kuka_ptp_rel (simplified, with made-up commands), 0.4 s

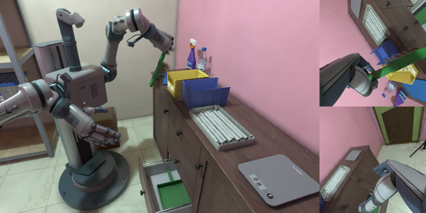R joints 125 83 84 106 86 72 -116, 552 -272 914, 26 83 -48, 83 -45 -32, 93, tips 15 -10 122, 21 103 119, 4 105 123, -13 105 119, -28 101 98. L joints 160 0 38 64 -23 -123 35, 520 170 1050, -20 86 -46, -92 0 38, 7, tips 13 -33 120, 20 -61 122, 2 -49 121, -8 -29 63, -18 -30 56. Torso joints 490. Camera 933 -622 1269, -42 75 -51, 87 50 1

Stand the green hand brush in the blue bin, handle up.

R: PTP_REL {A1 -0.01, A2 0.01, A3 0.00, A4 -0.04, A5 0.04, A6 0.00, A7 -0.06}
L: PTP_REL {A1 -0.03, A2 6.65, A3 3.73, A4 2.48, A5 -22.77, A6 15.87, A7 -7.72}
L: GRIP(0.0)
L: SET_thumb({thumb_x -1.3, thumb_y 0.3, thumb_z 0.1})
